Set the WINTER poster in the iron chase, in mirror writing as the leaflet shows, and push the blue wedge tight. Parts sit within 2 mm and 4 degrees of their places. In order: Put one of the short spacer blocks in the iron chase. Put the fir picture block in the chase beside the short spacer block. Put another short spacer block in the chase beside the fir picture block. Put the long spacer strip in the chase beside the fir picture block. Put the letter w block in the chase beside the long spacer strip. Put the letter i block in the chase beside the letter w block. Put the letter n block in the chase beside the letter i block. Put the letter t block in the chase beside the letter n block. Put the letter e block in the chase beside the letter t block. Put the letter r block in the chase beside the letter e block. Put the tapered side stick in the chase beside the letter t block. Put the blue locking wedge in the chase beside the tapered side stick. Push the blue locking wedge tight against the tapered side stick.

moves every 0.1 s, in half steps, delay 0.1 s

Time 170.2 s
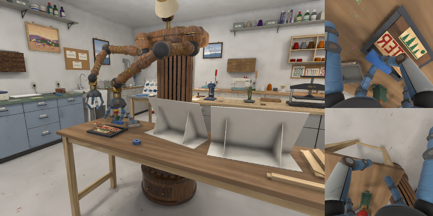C512 R342582651500600500586500551058t500461679i647500657m500539679r354500657e360437723 L419588562500600498452498412021t500521679i638500665m500480679r364500666e503465526

hold
hold
hold
hold
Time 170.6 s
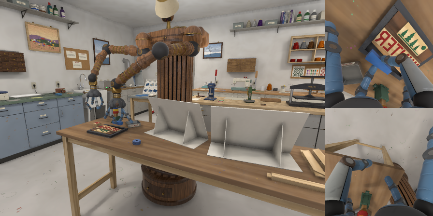C512 R343582650500600500586500551058t500461679i647500657m500539679r354500657e360437723 L419589563499600498450498414021t500521679i638500665m500480679r364500666e502465528

hold
L502522500495502503500
L502544500490502506500r499500499
L503542503492502506500
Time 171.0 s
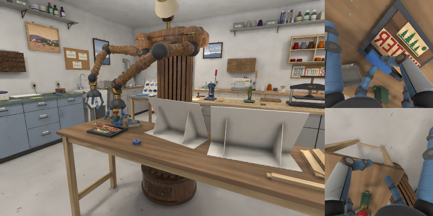C512 R342582651500600500586500551058t500461679i647500657m500539679r354500657e360437723 L418593563498600496449496414021t500521679i638500665m500480679r364500666e501466528

L501524504495500505500
L491512510m501503499
L482504516498500500500e473508524
L484500513e476504521
